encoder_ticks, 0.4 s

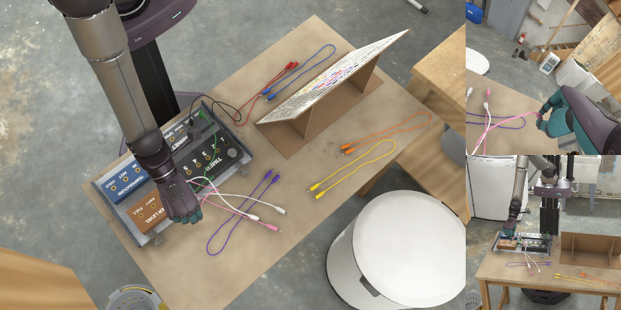R joints 28 53 1 109 -28 -32 14, 561 -181 170, 20 1 -98, 96 -18 20, 1, tips 14 35 124, 16 57 127, 7 44 67, -10 41 60, -21 40 54. Torso joints 867. Base. Camera 845 -233 1149, -33 21 -92, 63 77 -5
2365,2647,2057,3290,1728,1687,2211,1,14,35,124,16,57,127,7,44,67,-10,41,60,-21,40,54,867,0,0,2048

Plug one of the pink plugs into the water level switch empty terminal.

2572,2644,2139,3351,1604,1662,2386,0,14,41,123,17,50,125,7,44,67,-10,42,59,-21,40,55,867,0,0,2048
